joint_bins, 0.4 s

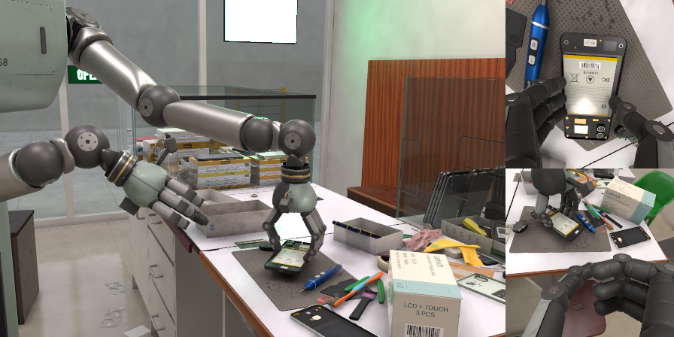R joints 4 6 -10 115 -37 -57 101, 598 -57 149, 72 40 -57, 60 -77 22, 0, tips 0 0 145, 23 11 108, 0 11 108, -23 11 108. L joints 54 -9 -6 33 16 -88 -4, 719 129 47, -1 1 -100, -100 -1 1, 54, tips 0 34 145, 23 -38 146, 0 -38 146, -23 -37 147. Torso joints 747. Camera 1013 -813 417, -37 91 -20, 92 38 1

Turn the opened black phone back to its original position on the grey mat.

128 128 128 128 128 128 128 0 128 128 128 128 128 128 128 128 128 128 128 128 133 127 133 109 122 143 131 79 128 128 128 128 128 128 128 128 128 128 128 128 128
